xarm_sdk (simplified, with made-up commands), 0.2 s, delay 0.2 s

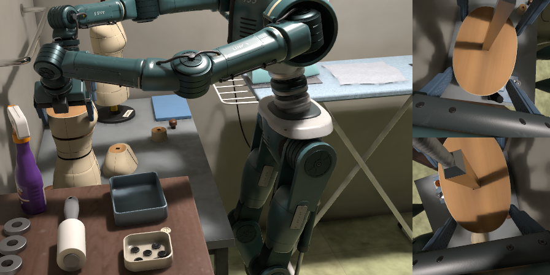R 597 9 336, 1 25 -97, 99 -13 -2, 101. L 613 125 331, -8 -52 -85, -99 14 1, 101. Base. Camera 588 1461 872, -21 -88 -42, -97 25 -3
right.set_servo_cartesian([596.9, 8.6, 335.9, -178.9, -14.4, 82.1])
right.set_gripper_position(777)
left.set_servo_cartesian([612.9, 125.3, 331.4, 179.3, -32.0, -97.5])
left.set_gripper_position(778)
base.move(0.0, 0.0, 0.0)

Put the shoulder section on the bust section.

right.set_servo_cartesian([597.0, 11.8, 331.8, -178.8, -14.4, 82.0])
right.set_gripper_position(850)
left.set_servo_cartesian([613.2, 121.3, 326.4, 178.7, -32.3, -96.8])
left.set_gripper_position(850)
base.move(0.0, 0.1, 0.0)
